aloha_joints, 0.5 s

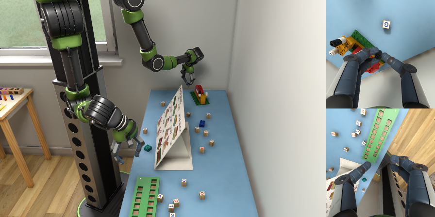R joints 34 -12 132 43 -109 114, 355 -321 1037, 1 0 -100, -64 -77 0, 43, tips 0 -31 145, 12 30 147, -12 30 147. L joints 62 13 76 -38 -96 -81, 237 645 868, 2 -1 -100, -95 30 -2, 3, tips 0 9 144, 12 -13 147, -12 -8 145. Torso joints 752. Base. Camera 796 -922 1693, -37 76 -53, 91 42 -3
[1.074, 0.221, 1.333, -0.667, -1.681, -1.411, 0.02, 0.000, 0.009, 0.144, 0.012, -0.013, 0.147, -0.012, -0.008, 0.145, 0.601, -0.203, 2.306, 0.752, -1.910, 1.994, 0.34, 0.000, -0.031, 0.145, 0.012, 0.030, 0.147, -0.012, 0.030, 0.147, 0.752, 0.000, 0.000, 0.000]

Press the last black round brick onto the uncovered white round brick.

[0.837, 0.365, 1.180, -0.636, -1.714, -1.340, 0.00, 0.000, 0.003, 0.141, 0.012, -0.004, 0.143, -0.012, -0.005, 0.144, 0.602, -0.203, 2.307, 0.753, -1.910, 1.994, 0.35, 0.000, -0.031, 0.146, 0.012, 0.030, 0.147, -0.012, 0.030, 0.147, 0.752, 0.000, 0.000, 0.000]
